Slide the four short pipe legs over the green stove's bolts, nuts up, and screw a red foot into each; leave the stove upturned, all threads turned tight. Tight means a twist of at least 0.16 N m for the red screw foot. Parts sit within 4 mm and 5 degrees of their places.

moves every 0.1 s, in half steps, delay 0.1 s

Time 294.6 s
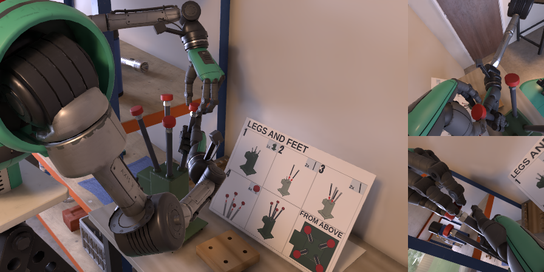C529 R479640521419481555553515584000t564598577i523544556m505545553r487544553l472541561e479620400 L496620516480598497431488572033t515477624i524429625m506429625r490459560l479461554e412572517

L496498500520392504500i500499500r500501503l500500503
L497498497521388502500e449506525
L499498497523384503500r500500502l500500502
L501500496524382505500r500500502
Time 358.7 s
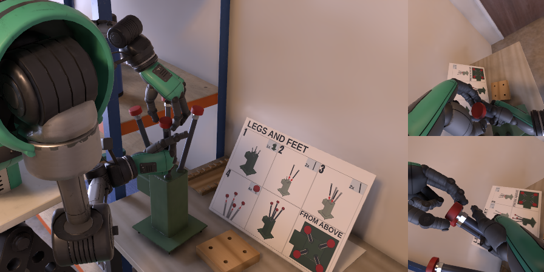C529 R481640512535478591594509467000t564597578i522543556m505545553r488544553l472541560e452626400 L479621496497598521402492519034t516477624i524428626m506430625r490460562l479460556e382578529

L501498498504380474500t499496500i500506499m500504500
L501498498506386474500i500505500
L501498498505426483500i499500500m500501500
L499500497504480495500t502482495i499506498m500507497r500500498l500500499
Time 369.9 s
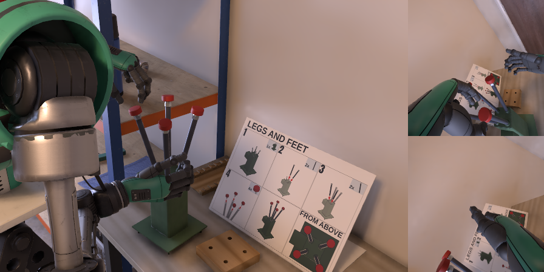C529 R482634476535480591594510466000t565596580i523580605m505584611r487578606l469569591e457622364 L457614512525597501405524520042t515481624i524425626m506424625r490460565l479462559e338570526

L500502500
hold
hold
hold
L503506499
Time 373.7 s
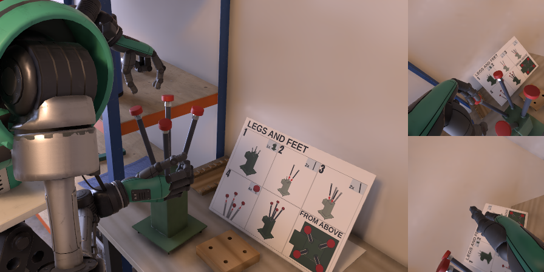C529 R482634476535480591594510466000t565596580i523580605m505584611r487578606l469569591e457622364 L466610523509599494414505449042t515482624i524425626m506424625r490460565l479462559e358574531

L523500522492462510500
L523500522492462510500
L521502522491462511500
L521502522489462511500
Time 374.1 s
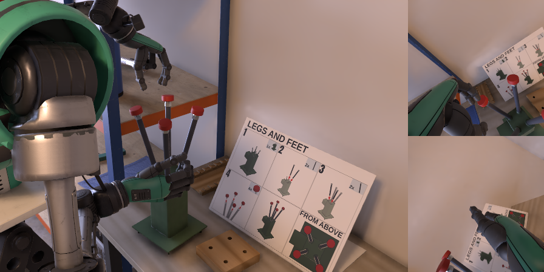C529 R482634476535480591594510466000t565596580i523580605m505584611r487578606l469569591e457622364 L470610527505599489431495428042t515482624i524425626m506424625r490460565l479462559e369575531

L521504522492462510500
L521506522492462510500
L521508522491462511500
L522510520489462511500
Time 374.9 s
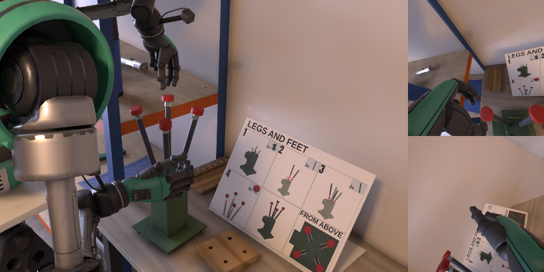C529 R482634476535480591594510466000t565596580i523580605m505584611r487578606l469569591e457622364 L478613534501597476477477406042t515482624i524425626m506424625r490460565l479462559e388576528

L501506503499492502500
hold
hold
hold
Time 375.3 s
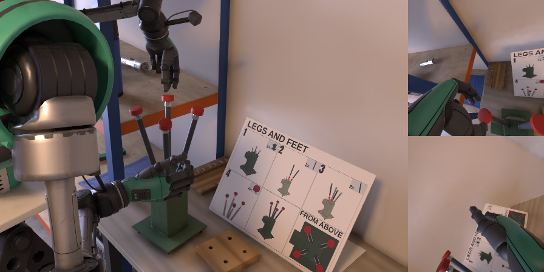C529 R482634476535480591594510466000t565596580i523580605m505584611r487578606l469569591e457622364 L479614534501597475482476405042t515482624i524425626m506424625r490460565l479462559e389577528

L500506496e499496502
L499514491
L497522486
L496526483
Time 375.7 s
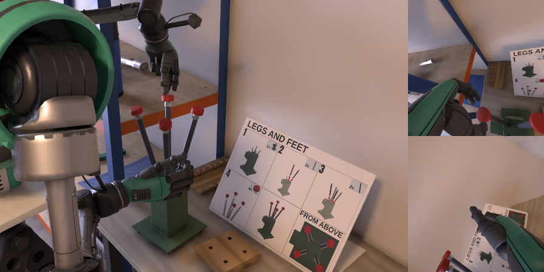C529 R482634476535480591594510466000t565596580i523580605m505584611r487578606l469569591e457622364 L478617533501597475482476405042t515482624i524425626m506424625r490460565l479462559e388577528

L496522483
L498516484
L500506485
L501502487
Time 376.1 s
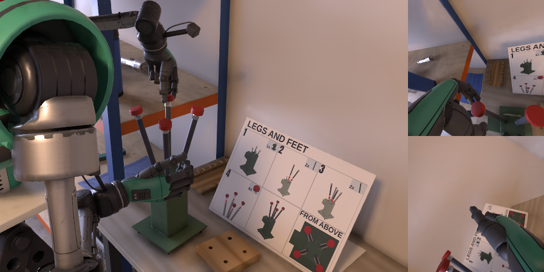C529 R482634476535480591594510466000t565596580i523580605m505584611r487578606l469569591e457622364 L478621530501597475482476405042t515482624i524425626m506424625r490460565l479462559e388579527

L502498490
L501498492
hold
L499498497
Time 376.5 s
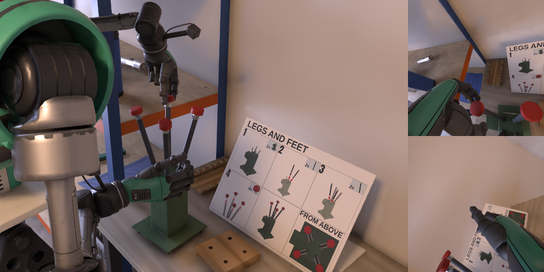C529 R482634476535480591594510466000t565596580i523580605m505584611r487578606l469569591e457622364 L478620528501597476482476405043t515482624i524424626m506424625r490460565l479462559e388579527

L500500500m500501501
L499500502
L500500504m500501500
L500500506
L501498509
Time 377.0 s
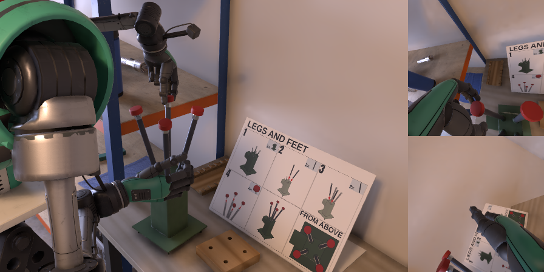C529 R482634476535480591594510466000t565596580i523580605m505584611r487578606l469569591e457622364 L478620528501597475482476405042t515482624i524424626m506424626r490460565l479462559e388579527

L500494511
L502484516
L504476521500502500500
L513468520500506500500
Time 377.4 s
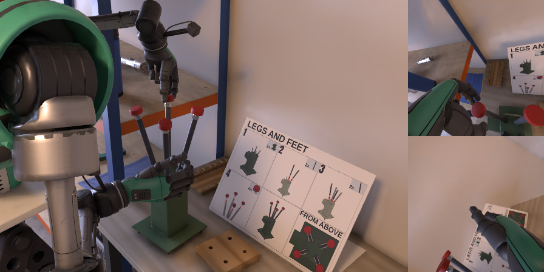C529 R482634476535480591594510466000t565596580i523580605m505584611r487578606l469569591e457622364 L478619531501597475482476405042t515482624i524424626m506425625r490460565l479462559e388578527

L519464516500512500500
L527470507500522500500
L531478497502532501500
L531488487502538501500
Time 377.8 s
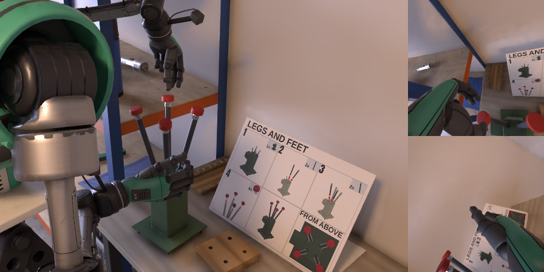C529 R482634476535480591594510466000t565596580i523580605m505584611r487578606l469569591e457622364 L482612534498597475471476407042t515482624i524424626m506425625r490460565l479462559e392574527

L528492483502540501500
L525494482500540500500e511488500
L525496482500540500500
L523498479502540501500
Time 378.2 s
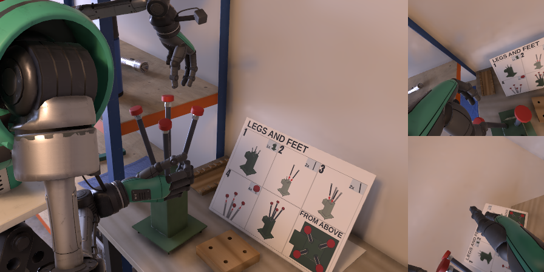C529 R482634476535480591594510466000t565596580i523580605m505584611r487578606l469569591e457622364 L487611531491597478450476417042t515482624i524424626m506425625r490460565l479462559e394573527

L524498477502542501500
L524498477502542501500
L522498477500542500500
L522500477500540500500
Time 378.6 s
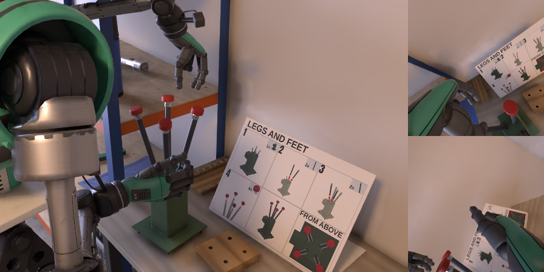C529 R482634476535480591594510466000t565596580i523580605m505584611r487578606l469569591e457622364 L492611526483597483426476437042t515482624i524424626m506425625r490460565l479462559e398572526

L521502476500540500500
L521504476502540501500
L519504473502540501500
L518506473502542501500
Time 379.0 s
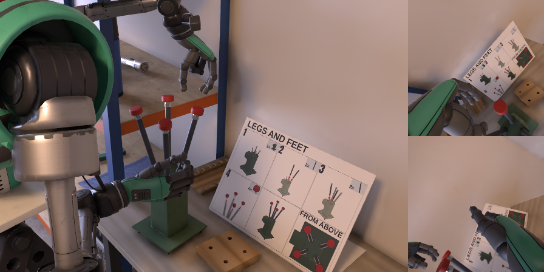C529 R482634476535480591594510466000t565596580i523580605m505584611r487578606l469569591e457622364 L496611522478597489412476460042t515482624i524424626m506425625r490460565l479462559e401572524

L516508472500542500500
L513510473500538500500
L510510474500534500500
L506510479500526500500
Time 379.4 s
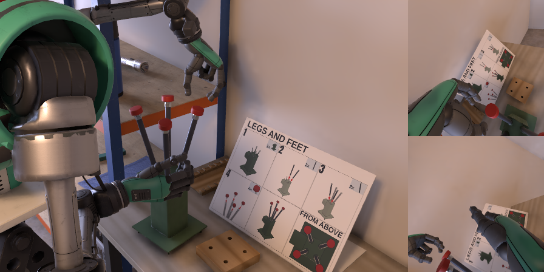C529 R482634476535480591594510466000t565596580i523580605m505584611r487578606l469569591e457622364 L499613517476597495405475483042t515482624i524424626m506425625r490460565l479462559e404573523

L504508484502518501500
L501506492500510500500
L500502496500504500500
hold
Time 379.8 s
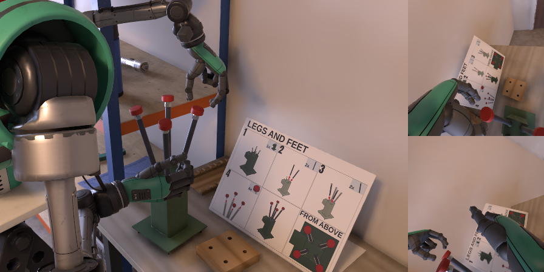C529 R482634476535480591594510466000t565596580i523580605m505584611r487578606l469569591e457622364 L500615514475597499403475497042t515482624i524424626m506425625r490460565l479462559e405574522

hold
hold
L496504499
L493512497e491500505
L487522495
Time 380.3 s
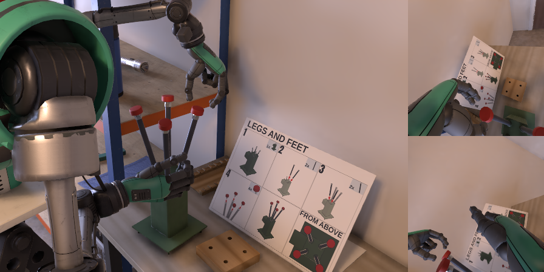C529 R482634476535480591594510466000t565596580i523580605m505584611r487578606l469569591e457622364 L500615514475597499403475497042t515482624i524424626m506425625r490460565l479462559e404574522

L484526496
L483524495
L484516498
L486506498
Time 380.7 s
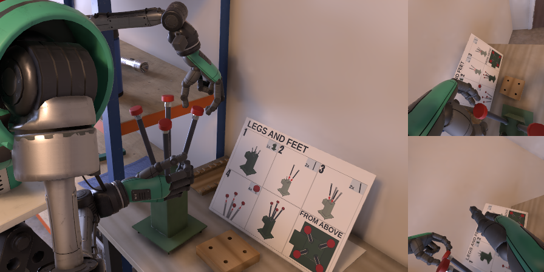C529 R482634476535480591594510466000t565596580i523580605m505584611r487578606l469569591e457622364 L497620513475597499403475497042t515482624i524424626m506425625r490460565l479462559e401576523

L489500500
L491498501
L491498501
hold
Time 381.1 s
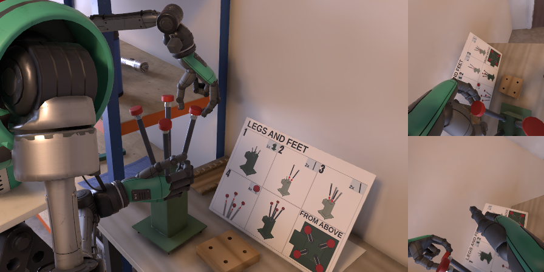C529 R482634476535480591594510466000t565596580i523580605m505584611r487578606l469569591e457622364 L494620513475597499403475497042t515482624i524424626m506425625r490460565l479462559e399576524

hold
L502500501
L504500500
L504500500
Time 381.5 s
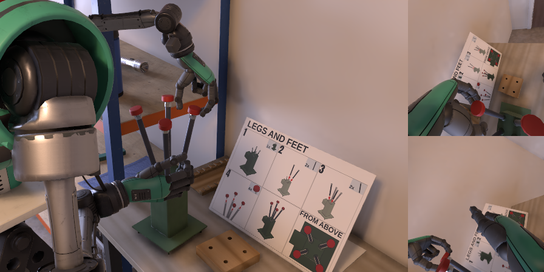C529 R482634476535480591594510466000t565596580i523580605m505584611r487578606l469569591e457622364 L494620513475597499403475497042t515482624i524424626m506425625r490460565l479462559e399576524

L505500498
L509498499
L513490501
L516476502
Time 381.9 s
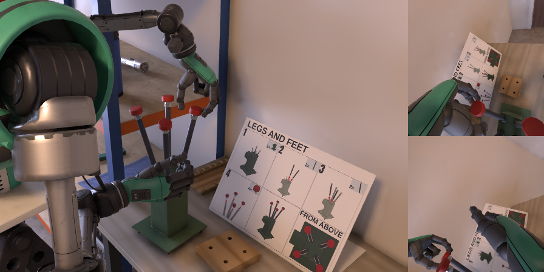C529 R482634476535480591594510466000t565596580i523580605m505584611r487578606l469569591e457622364 L495620513475597499403475497042t515482624i524424626m506425625r490460565l479462559e400576523

L518460503
L510438508
L500418517
L486406524
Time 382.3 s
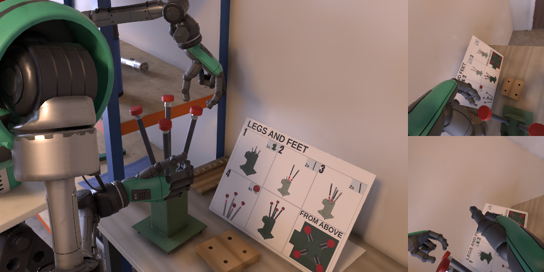C529 R482634476535480591594510466000t565596580i523580605m505584611r487578606l469569591e457622364 L498611514475597499403475497042t515482624i524424626m506425625r490460565l479462559e404571523

L478408528
L479428524
L485452516e490476509
L493476508e493482506
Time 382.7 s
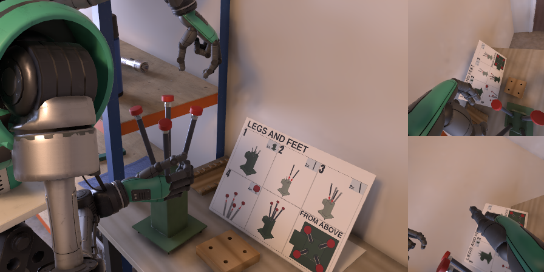C529 R482634476535480591594510466000t565596580i523580605m505584611r487578606l469569591e457622364 L495594519476597499403476497042t515482624i524424626m506425625r490460565l479462559e402565526

hold
L502498501500500500500
hold
hold
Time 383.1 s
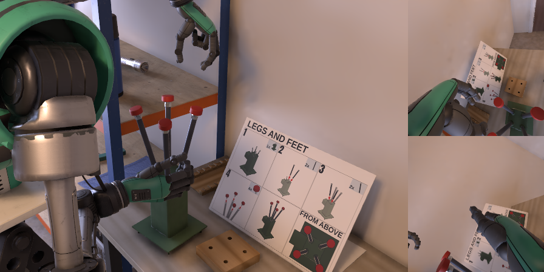C529 R482634476535480591594510466000t565596580i523580605m505584611r487578606l469569591e457622364 L494592520475597499403475497042t515482624i524424626m506425625r490460565l479462559e402563526

hold
hold
hold
hold
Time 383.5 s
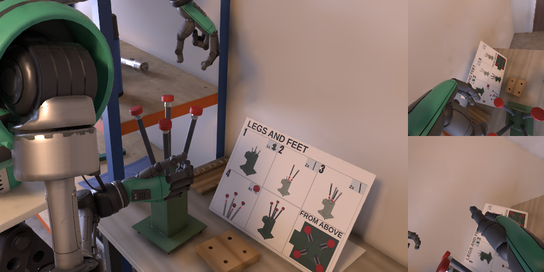C529 R482634476535480591594510466000t565596580i523580605m505584611r487578606l469569591e457622364 L494592520475597499403475497042t515482624i524424626m506425625r490460565l479462559e402563526

hold
hold
hold
hold
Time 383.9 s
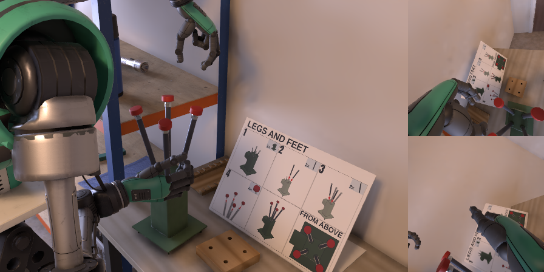C529 R482634476535480591594510466000t565596580i523580605m505584611r487578606l469569591e457622364 L494592520475597499403475497042t515482624i524424626m506425625r490460565l479462559e402563526

done
